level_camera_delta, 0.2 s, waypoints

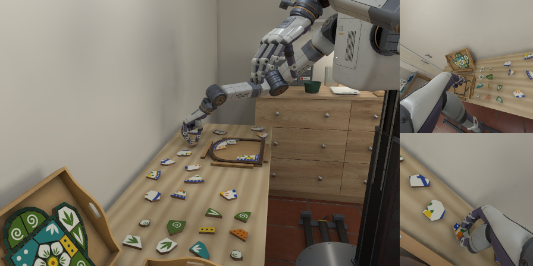R -45 503 1360, 0 100 0, -99 0 15, 20, tips 13 29 124, 24 61 125, 7 66 125, -10 41 57, -21 40 51. L 178 135 792, 0 100 0, 91 0 42, 96, tips 15 12 123, 21 -106 124, 4 -106 125, -13 -107 122, -28 -104 102. Base. Camera 1338, -1 33 94, 100 3 0

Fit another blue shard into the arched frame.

R509491500500483500485t503516495i499493498m499494498r499501499l500501499 L500500500 B500500500
